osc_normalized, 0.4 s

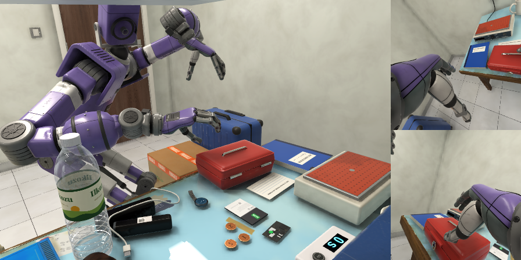R 503 -302 125, 68 35 -64, 72 -14 68, 66, tips 15 5 125, 21 88 126, 4 86 126, -12 85 122. L 477 -86 254, 0 0 -100, -100 0 0, 96, tips 15 12 123, 21 -106 124, 4 -106 125, -13 -107 122. Camera 590 -1082 416, -15 93 -34, 99 14 -5

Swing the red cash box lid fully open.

[0.100, 0.209, -0.268, -0.020, -0.252, -0.255, -0.19, 0.000, 0.029, 0.000, 0.000, -0.029, 0.000, 0.000, -0.009, 0.000, 0.000, 0.000, 0.000, 0.000, 0.000, 0.000, 0.000, 0.000, 0.000, -1.00, 0.000, 0.000, 0.000, 0.000, 0.000, 0.000, 0.000, 0.000, 0.000, 0.000, 0.000, 0.000]
